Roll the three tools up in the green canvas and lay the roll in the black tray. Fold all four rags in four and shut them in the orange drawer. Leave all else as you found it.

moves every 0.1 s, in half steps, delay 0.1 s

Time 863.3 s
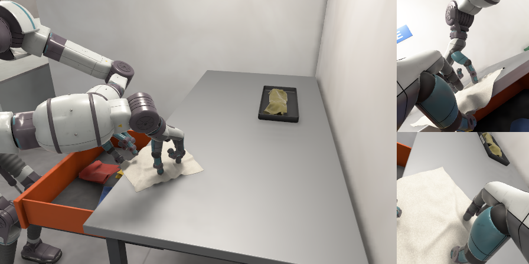C526 R478640475500600499564501577039t521518653i521601654m508554592e357585421 L442642493564567463442574534036t522482654i522405655m509446593e406614637

Lt499496500
Lt500498499i500503499
L502502500t500492499i501508499m500500498
Lt500499500i500499500m499500500
Lt500498500i500501500
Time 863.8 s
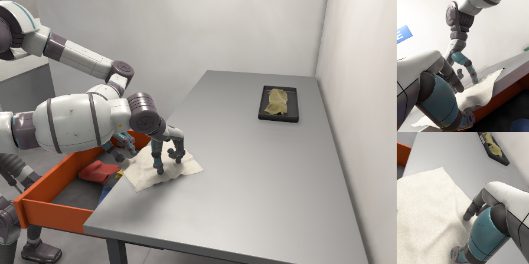C526 R478640475500600499564501577039t521518653i521601654m508554592e357585421 L442642493564567463442574534026t522475653i522412654m509446592e406615637

Lt500501500i499496500m500500501
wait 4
L502502498
hold
hold
hold
L500502500t500498500i500502500
L498504500t500497500i500501500e502496502
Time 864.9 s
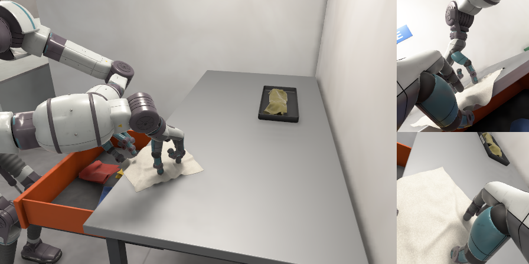C526 R478640475500600499564501577039t521518653i521601654m508554592e357585421 L442642493564567463442574534026t522474653i522409654m509446593e406615637

L496504501t500496500i500502500m500500497
L498504500t500498500m500500501
L498506500t499496500i500503500m500500501
L498504500i500503500
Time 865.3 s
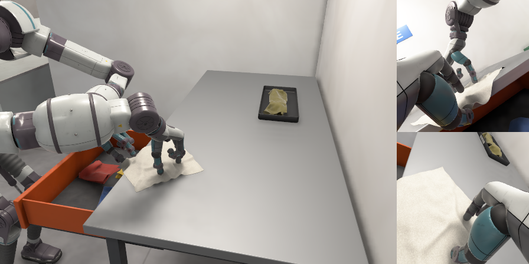C526 R478640475500600499564501577039t521518653i521601654m508554592e357585421 L442643493564567463442574534022t522471653i522411654m509446592e406614637

L496504501t500497500
L498504500t500497500i500503500
L498504500t500497500i500503500
L498504500t500497500i500504500
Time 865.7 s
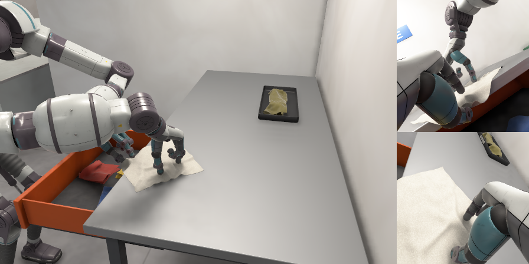C526 R478640475500600499564501577039t521518653i521601654m508554592e357585421 L441644493564567463442574534016t521467653i522414654m509446593e406615637

L498504500t500497500
L498504500t500497500i500504500
L498504500t500497500
L498504500t500497500i501504500
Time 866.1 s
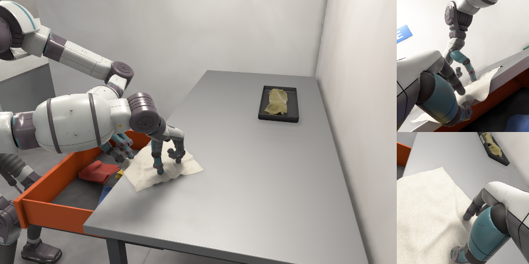C526 R478640475500600499564501577039t521518653i521601654m508554592e357585421 L440645493564567463442574534011t521463653i523419654m509446593e405616637

L498504502t500497500i501507500
Lt500497500i500503500
L500504500t500497500i500503500
L500504500t500496500i500503500
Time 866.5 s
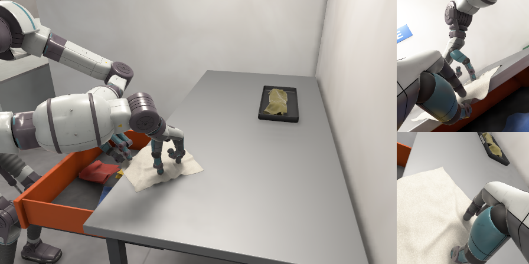C526 R478640475500600499564501577039t521518653i521601654m508554592e357585421 L440645494564567463442574534004t522460653i524424655m509446593e405616637

hold
Lt500496500i501504500
Lt500496500i501504500
hold
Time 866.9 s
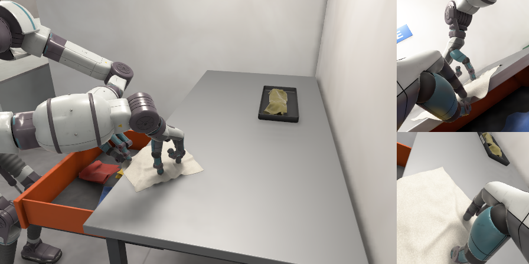C526 R478640475500600499564501577039t521518653i521601654m508554592e357585421 L440645494564567463442574534000t522455653i524428655m509446593e405616637

Lt499496500i500504500
Lt500496500i500504500
Lt500496500i500504500
Lt500495500i501505500
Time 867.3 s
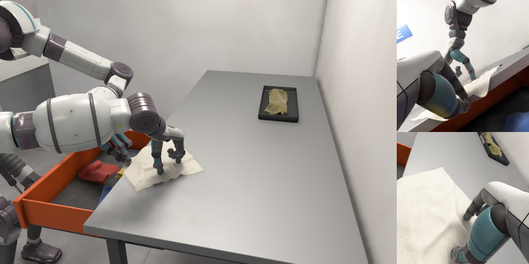C526 R478640475500600499564501577039t521518653i521601654m508554592e357585421 L440645494564567463442574534000t521452654i524431655m509446593e405616637

Lt500494499i501506499
Lt500492499i501507498
Lt501494498i501506498
Lt501493498i501507498m500500497
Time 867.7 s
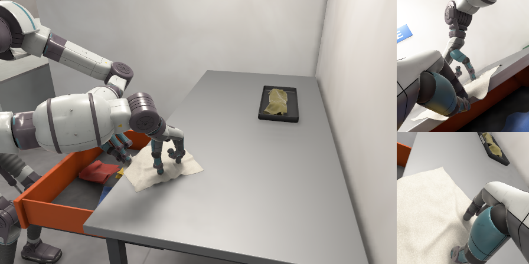C526 R478640475500600499564501577039t521518653i521601654m508554592e357585421 L440645494564567463442574534000t521451654i525432656m509446593e405616637

Lm500501496
hold
Lm500500496
hold
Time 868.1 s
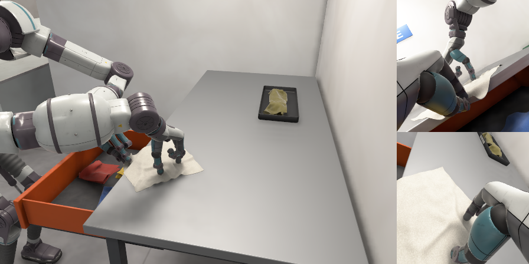C526 R478640475500600499564501577039t521518653i521601654m508554592e357585421 L440645494564567463442574534000t521451654i525432656m509447589e405616637

Lm500499497
hold
hold
hold
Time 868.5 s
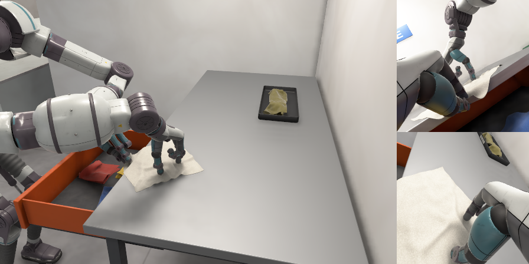C526 R478640475500600499564501577039t521518653i521601654m508554592e357585421 L440645494564567463442574534000t520451654i525432656m509445586e405616637

hold
hold
hold
hold
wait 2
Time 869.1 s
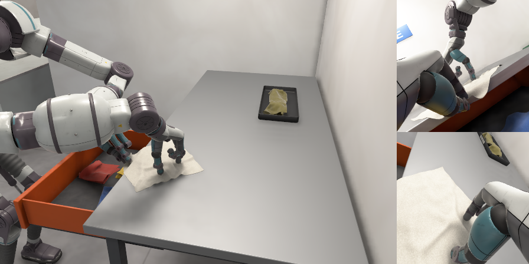C526 R478640475500600499564501577039t521518653i521601654m508554592e357585421 L440645494564567463442574534000t520451654i525432656m509445585e405616637

hold
hold
hold
hold
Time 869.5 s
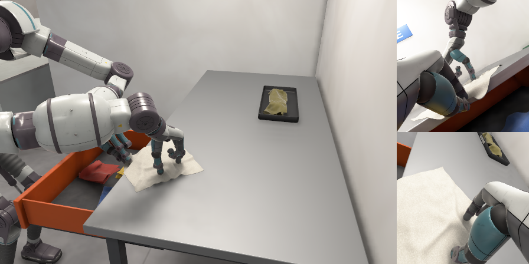C526 R478640475500600499564501577039t521518653i521601654m508554592e357585421 L440645494564567463442574534000t520451654i525432656m509445585e405616637

hold
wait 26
L498498500
L496496501
L494496501
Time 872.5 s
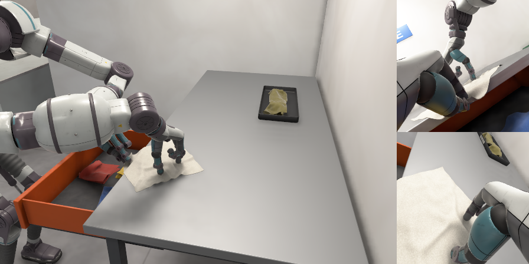C526 R478640475500600499564501577038t521518653i521601654m508554592e357585421 L439645494564567463442574534000t520451654i525432656m509445585e405616638

L494496501
L492496501e502494502
L494496501
L494496501
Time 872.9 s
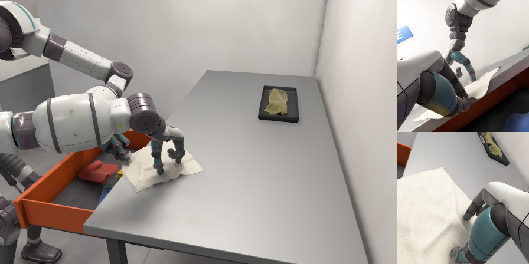C526 R478640475500600499564501577039t521518653i521601654m508554592e357585421 L438644494564567463442574534000t520451654i525432656m509445585e405616638

L494498501
L492496501
L492496501
L492496501
